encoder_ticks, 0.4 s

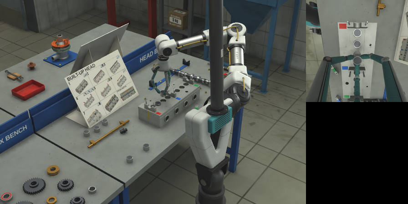R joints 134 53 -124 116 109 -79 79, 545 -267 142, 0 1 -100, 91 -41 0, 26, tips 0 -17 199, 17 11 199, -18 11 199. Torso joints 279. Base. Camera -820 1219 1388, 58 -60 -54, -72 -69 -2
3572,2650,643,3366,3293,1144,2941,26,0,-17,199,17,11,199,-18,11,199,279,0,0,2048

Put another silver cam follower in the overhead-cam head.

3553,2654,636,3376,3269,1162,2952,12,0,-4,195,0,1,193,-1,0,193,280,0,0,2048
